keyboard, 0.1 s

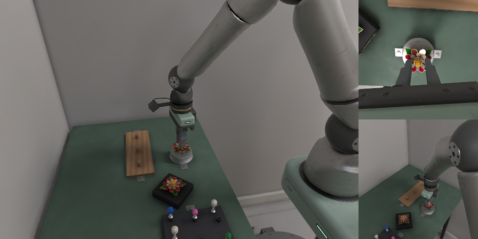R 7 494 662, 0 100 -1, -33 1 95, 25. Camera 566, 0 53 85, 100 0 0

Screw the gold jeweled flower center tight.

> d1 r11 k1 j3
